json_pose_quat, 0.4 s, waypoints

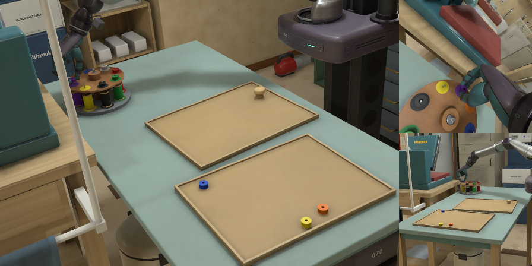R 746 -320 885, 0 0 -100, 100 8 0, 14, tips 15 31 124, 24 60 125, 7 61 125, -10 43 56, -22 42 51. Base. Camera 1058 1156 1501, -38 -77 -51, -87 49 -10
{"arm": {"position": [0.746, -0.320, 0.885], "rotation": [0.001, 0.678, 0.735, 0.000], "gripper": 0.014, "thumb": [0.015, 0.031, 0.124], "index": [0.024, 0.060, 0.125], "middle": [0.007, 0.061, 0.125], "ring": [-0.010, 0.043, 0.056], "little": [-0.022, 0.042, 0.051]}, "base": [0.000, 0.000, 0.000]}

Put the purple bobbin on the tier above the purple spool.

{"arm": {"position": [0.745, -0.320, 0.876], "gripper": 0.000, "thumb": [0.015, 0.043, 0.120], "index": [0.023, 0.054, 0.123], "middle": [0.007, 0.055, 0.123], "little": [-0.021, 0.041, 0.052]}}
